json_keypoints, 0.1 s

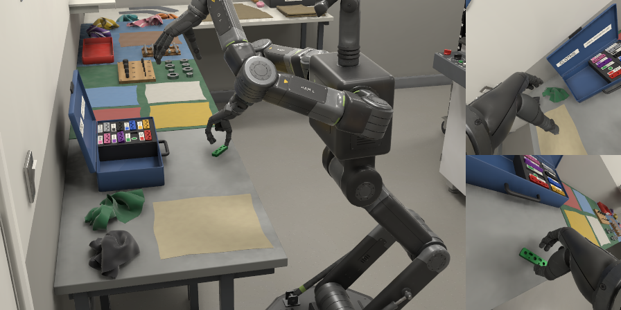R 343 -312 892, -1 0 -100, 76 -64 -1, 40, tips 15 20 124, 24 74 125, 6 74 125, -10 40 66, -21 39 60. L 499 -74 1282, 0 0 -100, -100 0 0, 96, tips 15 12 123, 21 -106 124, 4 -106 125, -13 -107 122, -28 -104 102. Base. Camera 680 1652 1808, -17 -88 -44, -98 20 -1
{"right": {"points": [344.0, -312.0, 1011.9, 320.3, -293.1, 892.0, 365.8, -331.5, 891.7], "thumb": [14.8, 19.6, 124.4], "index": [23.6, 74.1, 125.1], "middle": [6.4, 74.4, 125.2], "ring": [-9.9, 40.2, 65.8], "little": [-21.3, 39.3, 59.6]}, "left": {"points": [499.1, -74.1, 1401.9, 441.2, -74.0, 1281.9, 557.2, -73.9, 1281.9], "thumb": [15.1, 12.0, 123.1], "index": [21.1, -105.7, 124.2], "middle": [4.0, -106.2, 125.3], "ring": [-12.5, -106.9, 121.5], "little": [-28.1, -104.4, 102.2]}, "base": [0.0, 0.0, 0.000]}

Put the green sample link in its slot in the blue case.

{"right": {"points": [345.0, -312.1, 1001.6, 321.3, -292.8, 881.8, 366.5, -331.6, 881.5], "thumb": [15.0, 19.5, 124.4], "index": [23.5, 74.1, 125.1], "middle": [6.3, 74.4, 125.1], "ring": [-10.0, 40.4, 65.1], "little": [-20.7, 39.6, 58.9]}, "left": {"points": [499.3, -74.2, 1401.8, 441.2, -74.1, 1281.9, 557.2, -74.0, 1281.8]}, "base": [0.1, -0.1, 0.000]}
